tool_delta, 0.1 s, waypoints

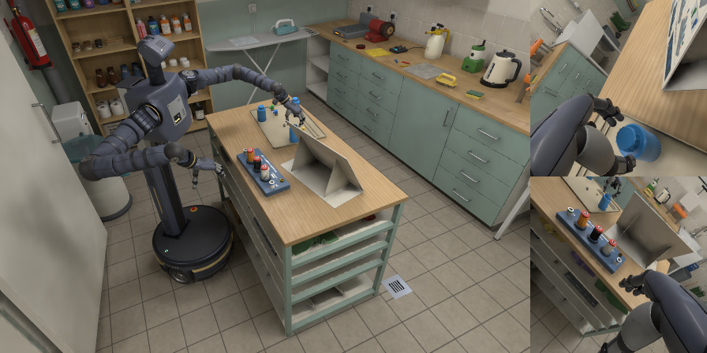R -277 837 1022, 0 100 0, 78 0 63, 96, tips 15 -12 123, 21 106 124, 4 106 125, -13 107 122, -28 104 102. L 118 963 1655, 0 100 0, -96 0 29, 52, tips 15 -13 125, 24 -81 126, 6 -80 126, -10 -40 66, -21 -39 59. Base. Camera 1930, -3 63 78, 100 5 0

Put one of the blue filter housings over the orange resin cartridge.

R500501500t500500500 L500500514500500500501t500500500i500500500m500500500r500500500l500500499 B500500500
